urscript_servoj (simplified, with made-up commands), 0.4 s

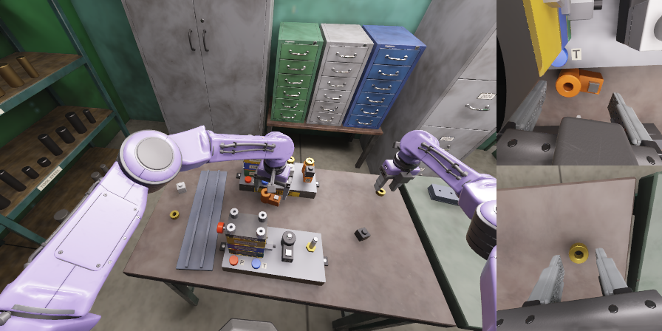R joints 85 41 70 38 -49 -87 -161, 626 -466 43, 0 -1 -100, 5 -100 1, 46. L joints 102 -6 52 60 -36 -76 59, 554 -40 70, 0 0 -100, -29 -96 0, 90. Torso joints 795. Base. Camera 129 6 670, 67 5 -74, 8 -100 0
right: servoj([1.4911, 0.7071, 1.2164, 0.6699, -0.8500, -1.5152, -2.8138])
right: rq_move(131)
left: servoj([1.7743, -0.0988, 0.9041, 1.0485, -0.6303, -1.3195, 1.0217])
left: rq_move(11)
set_torso([0.795])
set_base([0.000, 0.000, 0.0000])

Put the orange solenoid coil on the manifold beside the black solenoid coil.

right: servoj([1.4899, 0.7070, 1.2161, 0.6704, -0.8510, -1.5125, -2.8135])
left: servoj([1.6827, -0.1239, 0.8846, 0.9868, -0.6859, -1.2706, 0.9970])
set_torso([0.796])
set_base([0.000, 0.000, 0.0001])
